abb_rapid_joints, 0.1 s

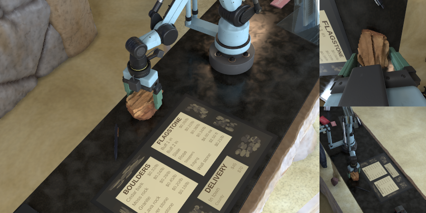R joints 21 22 136 0 90 -25, 346 -130 48, 0 0 -100, 8 -100 0, 94. Camera 983 463 996, -50 -42 -75, -57 82 -8
MoveAbsJ [20.6,22.4,135.8,0.0,89.9,-25.0], vmax, fine, tool0;
g_MoveTo 94.0;

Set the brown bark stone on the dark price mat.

MoveAbsJ [20.6,24.9,139.0,0.0,89.9,-25.0], vmax, fine, tool0;
g_MoveTo 54.0;
